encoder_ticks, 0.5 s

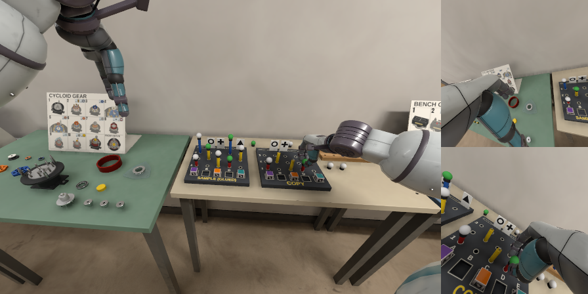R joints -31 70 57 126 38 -64 62, 537 -638 899, 13 -11 -99, 81 -56 17, 15, tips 21 41 152, 34 76 154, 8 76 154. L joints 118 19 -54 105 55 -115 65, 716 -41 1208, 0 0 -100, -100 0 0, 119, tips 22 14 152, 30 -130 154, 6 -130 154. Torso joints 383. Base. Camera 228 -44 1351, 71 -42 -56, -50 -86 0
1690,2843,2702,3476,2486,1317,2752,15,21,41,152,34,76,154,8,76,154,3389,2264,1430,3238,2674,740,2792,119,22,14,152,30,-130,154,6,-130,154,383,0,0,2048

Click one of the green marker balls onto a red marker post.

1691,2846,2684,3468,2475,1330,2760,0,23,59,147,32,67,151,8,68,150,3389,2261,1428,3233,2673,741,2790,119,22,14,152,30,-130,154,6,-130,154,382,0,0,2048
